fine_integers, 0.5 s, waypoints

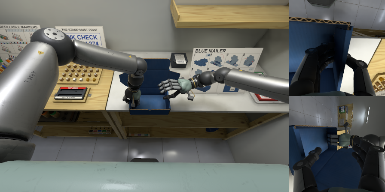R 507 -106 151, -17 92 -34, -6 33 94, 84, tips 0 -52 145, 23 50 147, 0 50 147, -23 50 147. L 516 91 32, 0 20 -98, -1 98 20, 5, tips 0 10 142, 23 -12 145, 0 -12 145, -23 -12 145. Base. Head 1 55. Camera 127 -1 669, 57 1 -82, 1 -100 0
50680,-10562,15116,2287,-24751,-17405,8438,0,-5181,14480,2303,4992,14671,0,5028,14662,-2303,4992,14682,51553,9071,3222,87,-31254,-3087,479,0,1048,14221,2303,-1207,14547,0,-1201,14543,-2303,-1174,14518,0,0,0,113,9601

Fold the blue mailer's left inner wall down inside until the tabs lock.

50620,-10545,12994,2275,-24749,-17399,8496,0,-5196,14471,2303,4992,14668,0,4979,14660,-2303,4988,14678,51594,9278,3017,88,-31406,-487,0,0,876,14285,2303,-775,14375,0,-875,14477,-2303,-851,14448,0,-1,-3,117,9599
